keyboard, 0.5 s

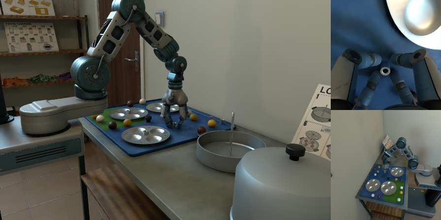R 42 401 1112, -1 100 0, -55 0 83, 30, tips 0 -25 157, 25 0 157, 0 25 157, -25 0 157. Base. Camera 1243, 0 29 96, 100 -1 0

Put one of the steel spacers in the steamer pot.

> a1 r5 x8 thumb 0 4 0 index -6 0 0 middle 0 -6 0 ring 5 0 0
